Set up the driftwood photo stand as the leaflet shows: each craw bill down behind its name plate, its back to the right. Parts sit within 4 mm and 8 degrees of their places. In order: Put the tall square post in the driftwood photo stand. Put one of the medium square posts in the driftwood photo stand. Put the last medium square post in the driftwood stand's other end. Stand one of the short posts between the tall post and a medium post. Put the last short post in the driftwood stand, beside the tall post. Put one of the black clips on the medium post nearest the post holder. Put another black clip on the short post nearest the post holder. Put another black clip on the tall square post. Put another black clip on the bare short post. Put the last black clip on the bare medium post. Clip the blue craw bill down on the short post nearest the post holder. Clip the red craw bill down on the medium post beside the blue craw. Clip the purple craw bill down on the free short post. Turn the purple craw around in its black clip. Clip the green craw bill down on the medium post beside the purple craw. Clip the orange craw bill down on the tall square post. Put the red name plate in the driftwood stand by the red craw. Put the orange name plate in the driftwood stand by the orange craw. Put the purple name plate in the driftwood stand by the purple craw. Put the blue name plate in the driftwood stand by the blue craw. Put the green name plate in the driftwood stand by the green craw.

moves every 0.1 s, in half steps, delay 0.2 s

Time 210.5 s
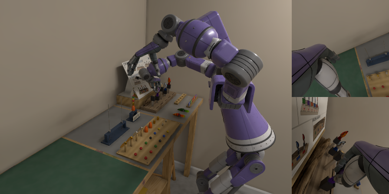C523 R523648637526596511557476579010t515532624i523551624m507563625r490543555e565580621 L498564464500600500598500478096t515512623i521394624m504394625r487393622e574543412

hold
R500500500
hold
hold
R500500500500496500500
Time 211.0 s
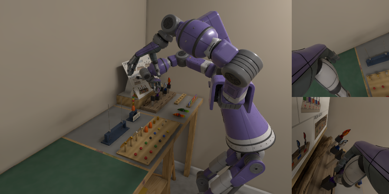C523 R523649637525596508557478579010t515532624i523551624m507563625r490543555e565581622 L498564464500600500598500478096t515512623i521394624m504394625r487393622e574543412

R500500500500492500500
R500500500500490500500e503490501
R499500498500492500500
R499500498500494500500
hold
